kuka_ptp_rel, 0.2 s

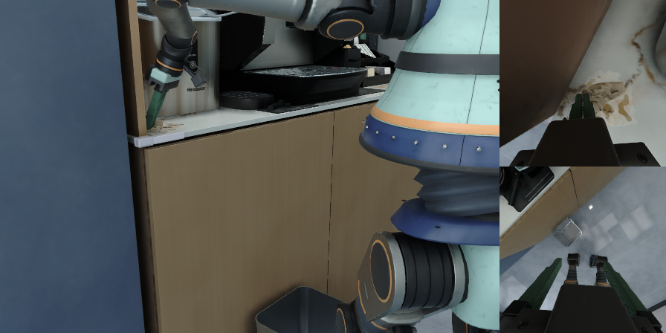R joints 116 -3 -90 70 -65 97 -105, 405 69 1063, 0 0 -100, 0 -100 0, 80. L joints 59 108 -76 106 69 -67 82, 291 637 868, 12 40 -91, 96 -27 1, 2. Torso joints 291. Camera -793 387 1079, 96 1 -28, 1 -100 -1

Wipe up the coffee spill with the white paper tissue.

L: PTP_REL {A1 -0.04, A2 -0.07, A3 -0.03, A4 -0.51, A5 0.15, A6 0.21, A7 -0.43}
L: GRIP(5.3)
